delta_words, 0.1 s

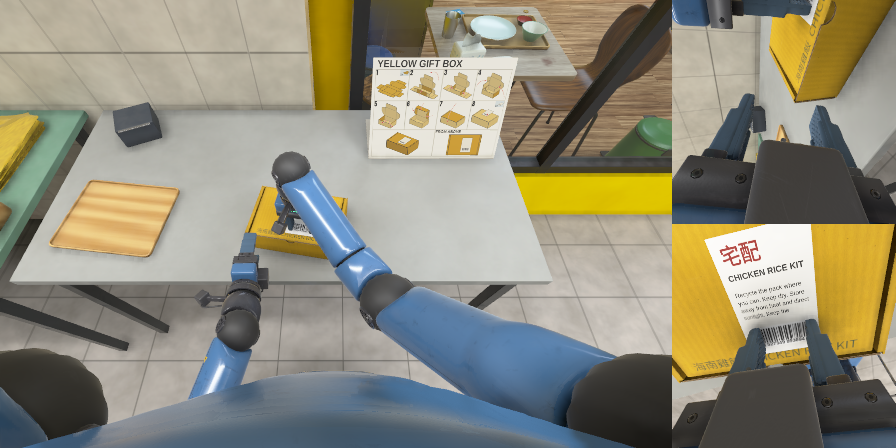R -91 724 428, 0 100 1, 98 0 -18, 44. L -202 685 341, -10 36 93, -6 93 -36, 60. Base. Camera 1594, 0 86 51, 100 0 0

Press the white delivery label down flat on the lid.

R down 3 tipaway 0 close 1 L down 1 away 1 tipaway 0 B500500500
